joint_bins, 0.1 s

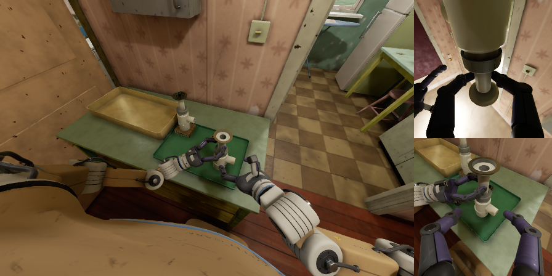R joints 38 19 -89 130 38 -75 111, 345 24 195, 64 53 -56, 64 -77 0, 79, tips 0 -48 146, 0 47 146. L joints 22 36 -77 84 39 32 -44, 425 98 175, 62 -73 28, 76 65 0, 26, tips 0 21 145, 0 -21 146. Torso joints 560. Base. Head 21 50. Camera 89 29 625, 60 23 -77, 36 -93 0

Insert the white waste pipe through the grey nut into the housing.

128 128 128 128 128 128 128 159 128 128 128 128 128 128 128 127 128 126 128 129 128 22 128 128 128 128 128 128 128 128 128 128 128 128
